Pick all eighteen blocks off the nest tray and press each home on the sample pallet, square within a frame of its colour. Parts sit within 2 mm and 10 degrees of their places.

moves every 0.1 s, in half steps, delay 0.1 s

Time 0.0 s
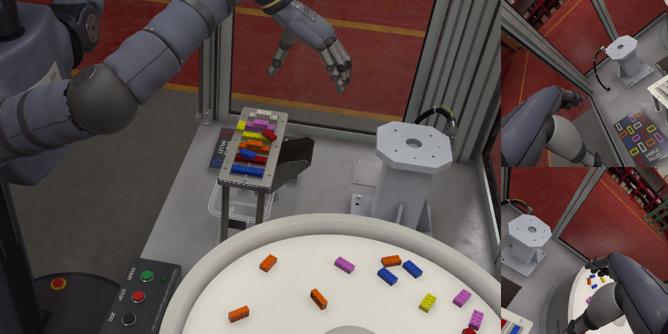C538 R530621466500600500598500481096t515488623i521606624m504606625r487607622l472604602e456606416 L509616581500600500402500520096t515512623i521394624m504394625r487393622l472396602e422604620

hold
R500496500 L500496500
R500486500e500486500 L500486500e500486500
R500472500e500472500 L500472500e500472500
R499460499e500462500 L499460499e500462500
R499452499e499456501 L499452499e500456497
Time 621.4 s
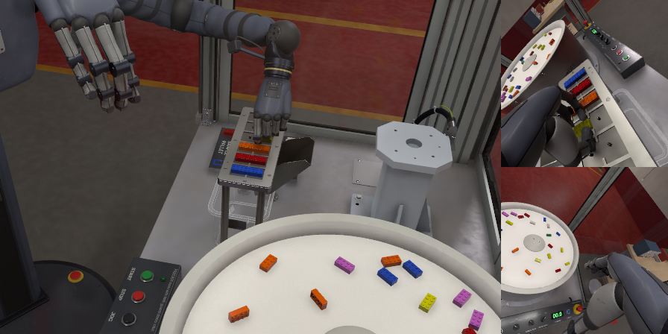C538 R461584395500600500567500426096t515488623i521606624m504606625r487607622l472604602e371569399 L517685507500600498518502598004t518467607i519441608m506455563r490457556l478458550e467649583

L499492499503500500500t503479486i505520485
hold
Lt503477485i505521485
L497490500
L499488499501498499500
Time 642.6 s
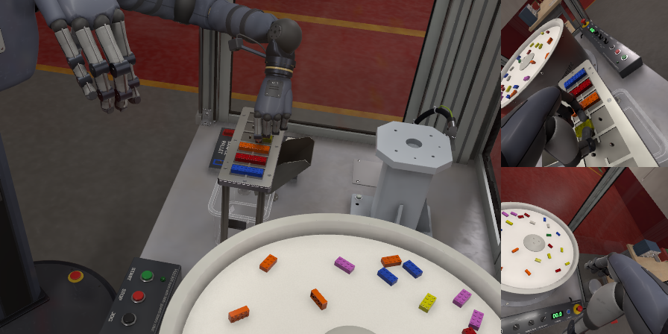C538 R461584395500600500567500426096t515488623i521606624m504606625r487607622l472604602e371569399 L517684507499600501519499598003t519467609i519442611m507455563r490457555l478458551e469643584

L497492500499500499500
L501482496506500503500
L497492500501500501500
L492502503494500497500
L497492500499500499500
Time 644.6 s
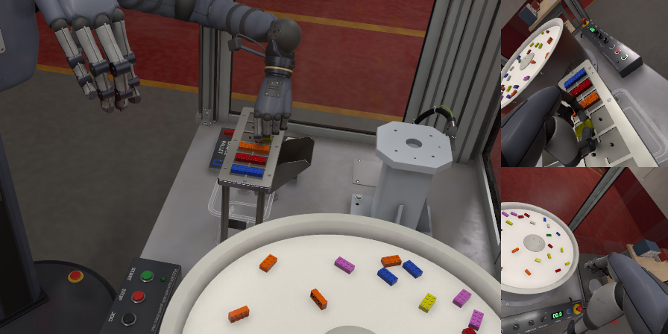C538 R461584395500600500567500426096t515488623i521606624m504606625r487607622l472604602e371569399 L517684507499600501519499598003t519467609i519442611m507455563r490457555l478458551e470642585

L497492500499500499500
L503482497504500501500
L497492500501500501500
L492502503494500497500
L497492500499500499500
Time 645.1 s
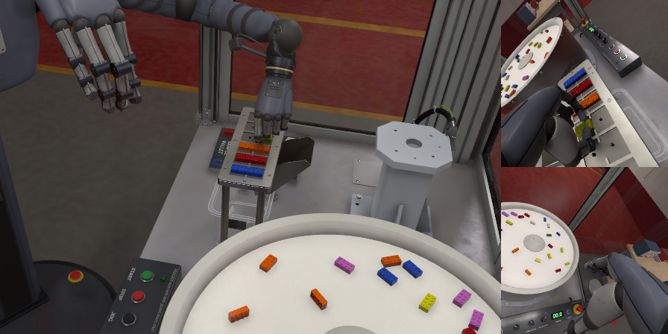C538 R461584395500600500567500426096t515488623i521606624m504606625r487607622l472604602e371569399 L517684507499600501519499598003t519466609i519442611m507455563r490457555l478458551e469642585

L501482496504500501500
L497492500501500501500
L492502503496500496500
L497492500499500499500
L503482497506500503500
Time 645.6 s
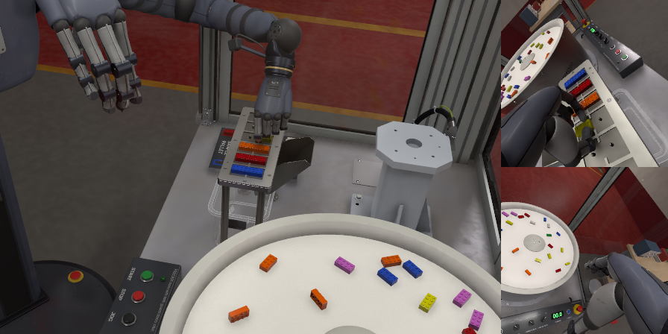C538 R461584395500600500567500426096t515488623i521606624m504606625r487607622l472604602e371569399 L517684507500600499519501598003t519466609i519442611m507455563r490457555l478458551e468643585

L497492500501500501500
L492502503494500497500
L497492500499500499500e499492504
L501482496504500501500
L497492500501500501500
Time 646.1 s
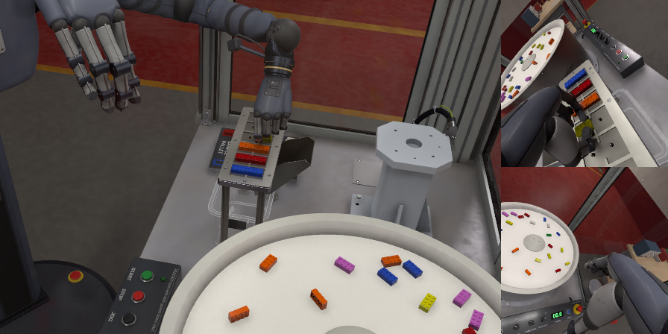C538 R461584395500600500567500426096t515488623i521606624m504606625r487607622l472604602e371569399 L517684507500600499519501598003t518466609i519442611m507455563r490457555l478458551e469642585

L492502503494500497500
L497492500500500497500
L501482496504500501500
L497492500501502501500
L492502503496500499500
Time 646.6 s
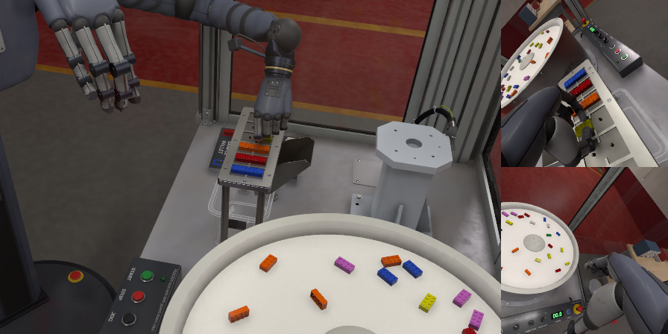C538 R461584395500600500567500426096t515488623i521606624m504606625r487607622l472604602e371569399 L517684507499600501519499598003t519467609i519442611m507455563r490457555l478458551e470641585

L497492500499500499500
L501482496504500501500
L497492500501500501500
L492502503496500496500
L497492500500500497500
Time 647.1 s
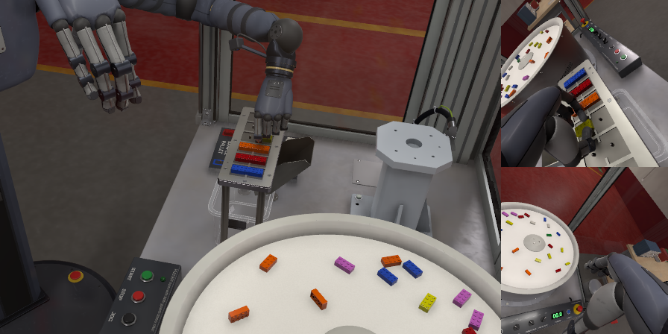C538 R461584395500600500567500426096t515488623i521606624m504606625r487607622l472604602e371569399 L517684507499600500519500598003t519466609i519442611m507455563r490457555l478458551e469642585

L501482496504500501500
L499492499501500501500
L492502503496500499500
L497492500499500499500e500492506
L503482497504500501500
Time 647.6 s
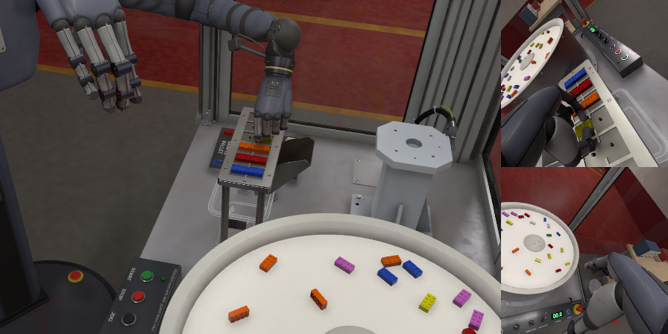C538 R461584395500600500567500426096t515488623i521606624m504606625r487607622l472604602e371568399 L517684507500600499519501598003t518466609i519442611m507455563r490457555l478458551e469642585

L497492500500500500500
L492502503494500497500
L497492500499500499500
L501482496506500503500
L499492499501500501500
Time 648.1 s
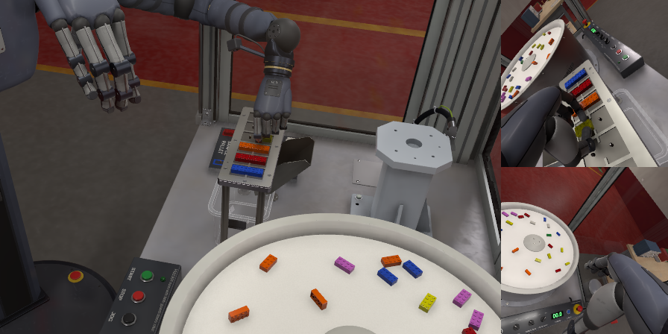C538 R461584395500600500567500426096t515488623i521606624m504606625r487607622l472604602e371569399 L517684507500600499519501598003t518466609i519442611m507455563r490457555l478458551e469641586

L492502503494500497500
L497492500499500499500
L503482497506502503500
L499492499503500500500
L492502503496500496500
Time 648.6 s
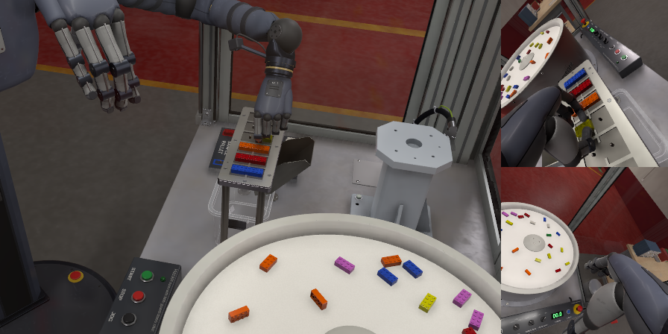C538 R461584395500600500567500426096t515488623i521606624m504606625r487607622l472604602e371569399 L517684507498600501519499598003t519466609i519442611m507455563r490457555l478458551e470640585

L496492502499500499500
L503480497504500501500
L503484497
L500490500497500497500
L499492501
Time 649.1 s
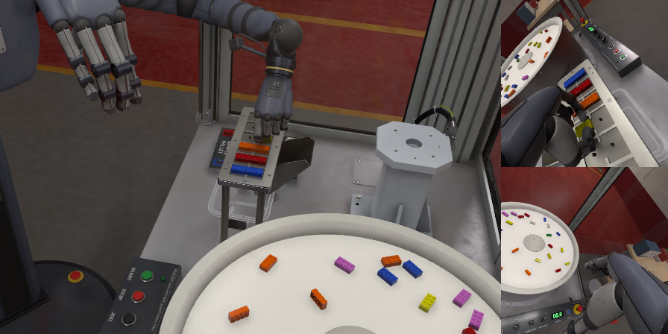C538 R461584395500600500567500426096t515488623i521606624m504606625r487607622l472604602e371569399 L517684507499600502519498598003t519466609i519442611m507455563r490457555l478458551e470640585

hold
hold
L493500502497500500500
L492504503
L497492500501500501500
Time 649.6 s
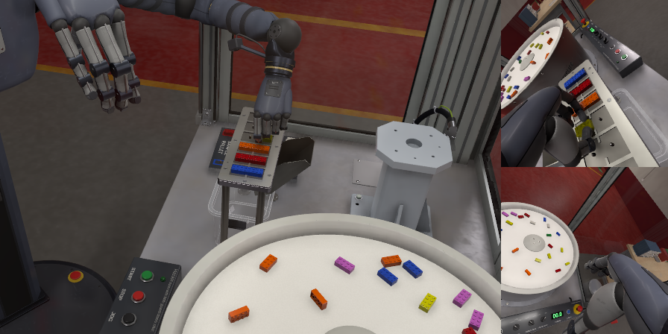C538 R461584395500600500567500426096t515488623i521606624m504606625r487607622l472604602e371569399 L517684507500600499519501598003t519466609i519442611m507455563r490457555l478458551e469641586

L501482496506500503500e517478496
L497492497501500501500
L492502503494500497500
L497492500499500499500
L503482497504500501500
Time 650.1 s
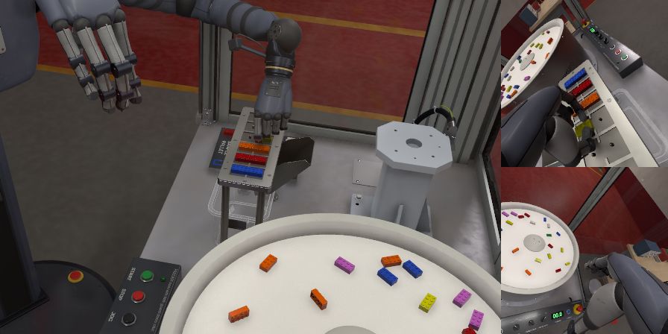C538 R461584395500600500567500426096t515488623i521606624m504606625r487607622l472604602e371569399 L517684507500600499519501598003t518466609i519442611m507455563r490457555l478458551e469640586

L499492499
L492502503496500496500
L497492500499500499500
L503482497503500503500
L499492499501500501500
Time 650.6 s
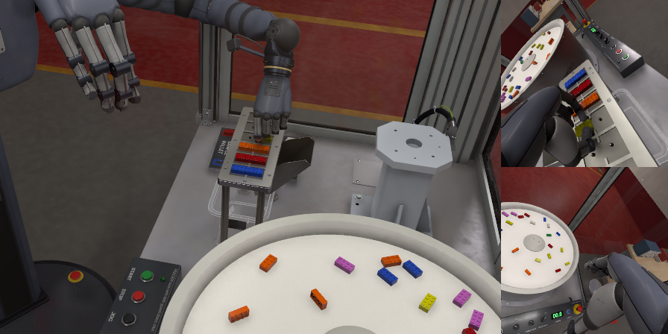C538 R461584395500600500567500426096t515488623i521606624m504606625r487607622l472604602e371569399 L517684507500600500519500598003t518466609i519442611m507455563r490457555l478458551e469640586

L492502503496500496500
L497492500499500499500
L503482497506500503500
L499492499501500501500
L492502503494500497500
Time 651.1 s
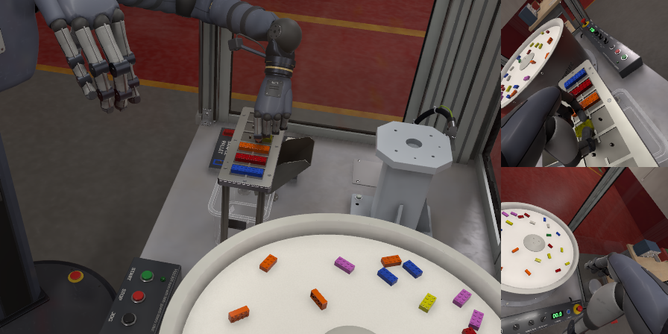C538 R461584395500600500567500426096t515488623i521606624m504606625r487607622l472604602e371569399 L517684507499600501519499598003t519466609i519442611m507455563r490457555l478458551e470639586

L497492500499500499500e499492504
L503482497504500501500
L499492499501500501500
L492502503494500497500
L497492500499500499500
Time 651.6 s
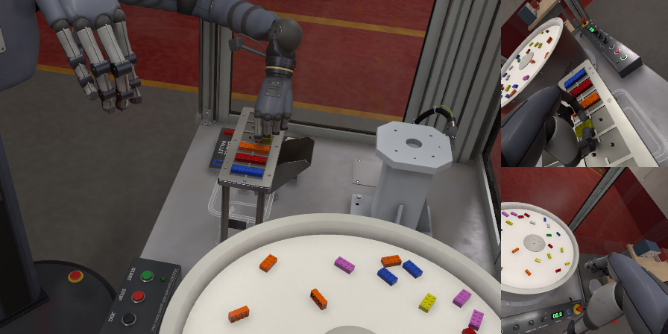C538 R461584395500600500567500426096t515488623i521606624m504606625r487607622l472604602e371569399 L517684507499600501519500598003t519467609i519442611m507455563r490457555l478458551e470639586

L503482497504500501500
L499492499
L492502503497500497500
L497492500499500499500
L503482497504502501500
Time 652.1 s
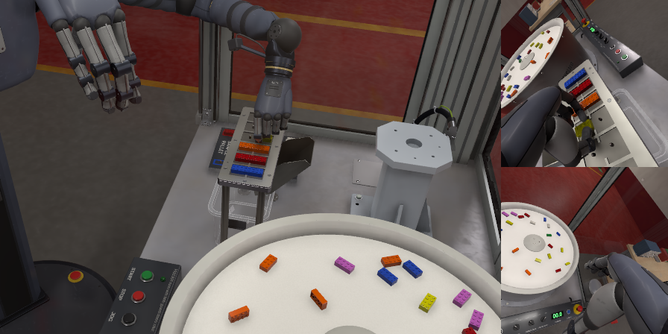C538 R461584395500600500567500426096t515488623i521606624m504606625r487607622l472604602e371568399 L517684507500600499519501598003t518466609i519442611m507455563r490457555l478458551e469639586

L499492499500500500500
L492502503494500497500
L497492500499500499500
L503482497506500503500e517478496
L499492499501500501500
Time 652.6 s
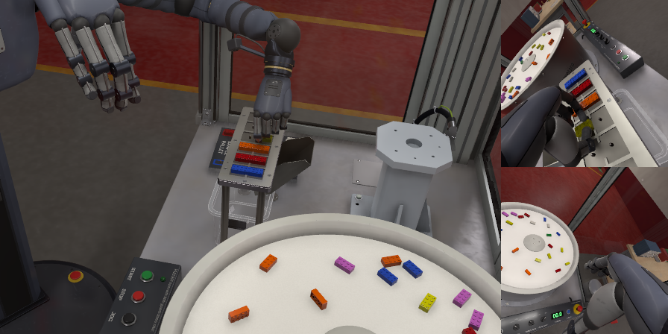C538 R461584395500600500567500426096t515488623i521606624m504606625r487607622l472604602e371568399 L517684507500600499519501598003t518466609i519442611m507455563r490457555l478458551e470639586

L492502503496500496500
L497492500499500499500
L503482497504500501500
L499492499501500501500
L492502503494500497500
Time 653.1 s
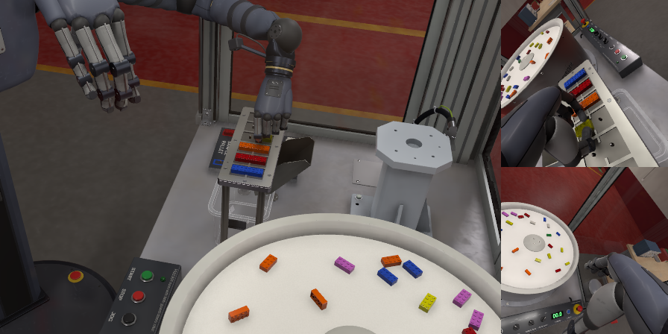C538 R461584395500600500567500426096t515488623i521606624m504606625r487607622l472604602e371569399 L517684507499600501519499598003t519466609i519442611m507455563r490457555l478458551e471638586

L497492500499500499500
L501482496504500501500
L499492499501500501500
L492502503494500497500
L497492500499500499500
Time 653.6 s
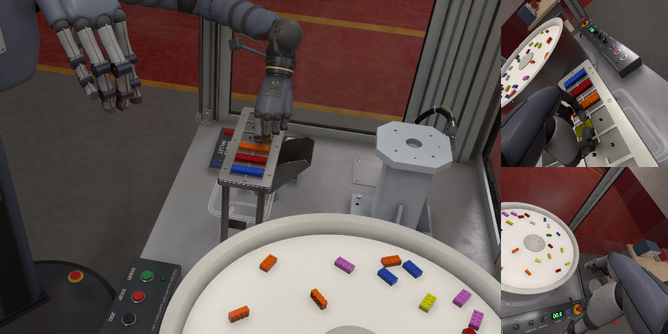C538 R461584395500600500567500426096t515488623i521606624m504606625r487607622l472604602e371569399 L517684507499600501519500598003t519466609i519442611m507455563r490457555l478458551e470638586

L503482497506500503500
L499492499503500500500e506484503
L492502503496500496500
L497492500499500499500
L503482497503500503500
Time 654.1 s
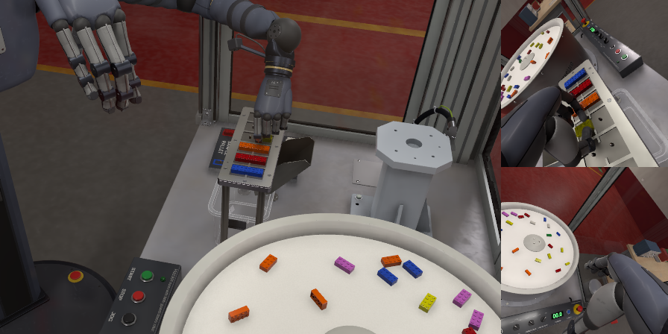C538 R461584395500600500567500426096t515488623i521606624m504606625r487607622l472604602e371569399 L517684507500600499519501598003t518466609i519442611m507455563r490457555l478458551e470637587

L499492499500500500500
L492502503496500496500
L497492500499500499500
L503482497506500503500
L499492499501500501500
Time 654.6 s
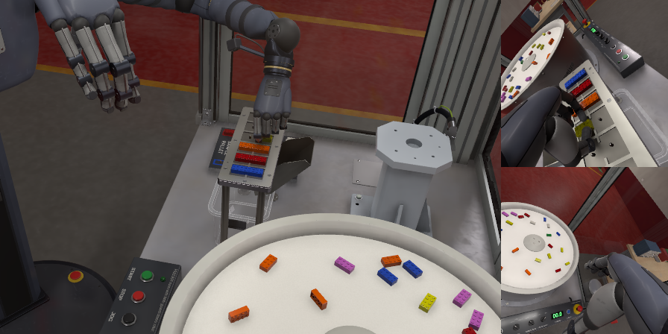C538 R461584395500600500567500426096t515488623i521606624m504606625r487607622l472604602e371569399 L517684507500600499519501598003t518466609i519442611m507455563r490457555l478458551e470637587

L492502503496500496500
L497492500499500499500
L503482497506502503500
L499492499501500501500
L492502503494500497500
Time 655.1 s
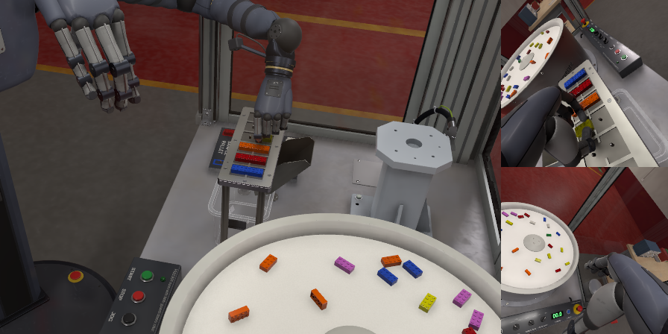C538 R461584395500600500567500426096t515488623i521606624m504606625r487607622l472604602e371569399 L517684507499600501519499598003t519466609i519442611m507455563r490457555l478458551e471637586

L497492500499500499500e499494504
L503482497504500501500e515478495
L499492499500500500500e504490501
L492502503496500496500
L497494500499500499500
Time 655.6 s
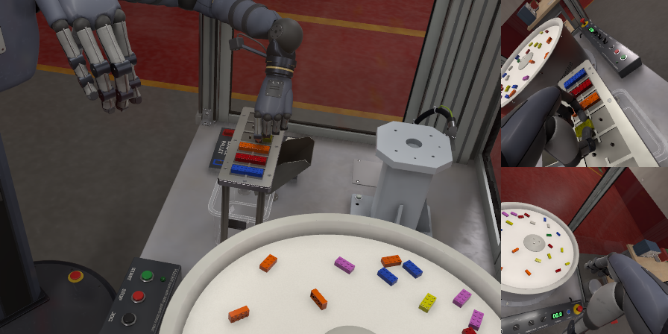C538 R461584395500600500567500426096t515488623i521606624m504606625r487607622l472604602e371569399 L517684507499600501519500598003t519467609i519442611m507455563r490457555l478458551e471636587

L503484497504500504500
L499492499501500501500
L492502503496500496500
L497494500499500499500
L503484497506500503500
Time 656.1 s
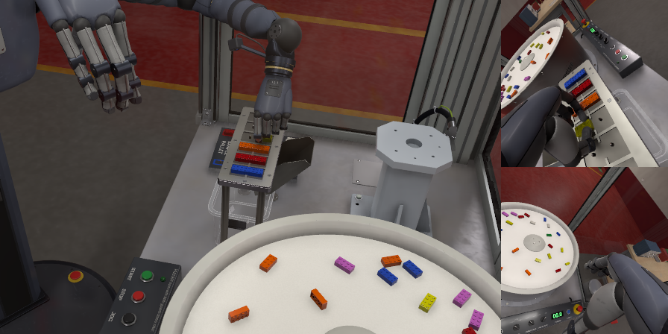C538 R461584395500600500567500426096t515488623i521606624m504606625r487607622l472604602e371569399 L517684507500600499519501598003t518466609i519442611m507455563r490457555l478458551e470636588

L499492499501500501500
L492502503496500496500
L497494500499500499500
L503484497503500503500
L499492499500500500500e504488501
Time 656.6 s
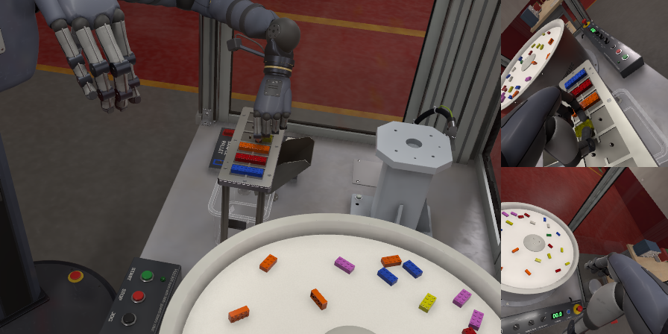C538 R461584395500600500567500426096t515488623i521606624m504606625r487607622l472604602e371569399 L517684507500600500519500598003t518466609i519442611m507455563r490457555l478458551e471636587

L492502503496500496500
L497494500499500499500
L503482497506500503500
L503486497
L499492499499500499500
